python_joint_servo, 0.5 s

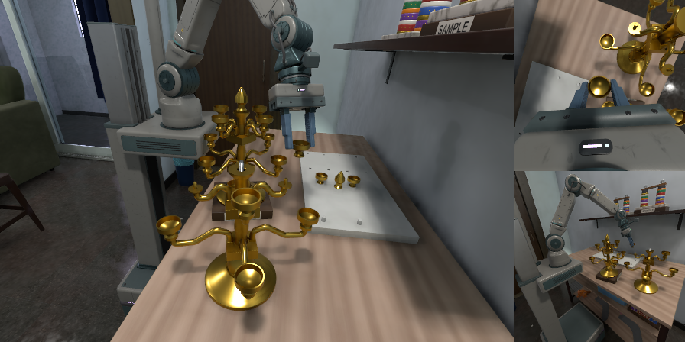R joints 17 26 -25 107 -2 28 30, 478 -368 254, 16 -37 -91, -91 -41 0, 41. Torso joints 576. Base. Camera 439 -885 439, -9 89 -45, 99 12 3
arm.servo_j([0.296, 0.446, -0.434, 1.872, -0.036, 0.489, 0.524])
arm.gripper.move(0.041)
torso.move(0.576)
base.move(0.000, 0.000, 0.000)

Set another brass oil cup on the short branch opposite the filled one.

arm.servo_j([0.594, 0.333, -0.373, 1.955, 0.042, 0.464, 0.199])
arm.gripper.move(0.031)
